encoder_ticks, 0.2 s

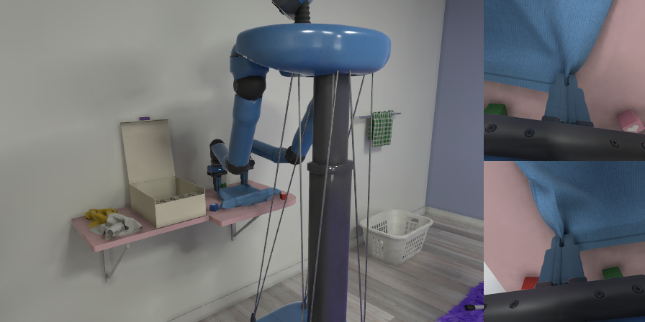R joints -12 20 83 -1 -99 12, 578 -115 46, 6 0 -100, 0 100 0, 4. L joints -18 22 80 -2 -98 18, 576 64 47, 6 0 -100, -1 100 0, 4. Torso joints 704. Base. Camera -892 1002 556, 78 -59 -21, -60 -80 -1
1910,2279,2989,2038,926,2184,4,1842,2301,2956,2030,936,2254,4,704,0,0,2048

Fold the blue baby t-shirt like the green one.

1906,2260,3066,2033,889,2185,4,1837,2287,3025,2023,897,2257,4,704,0,0,2048
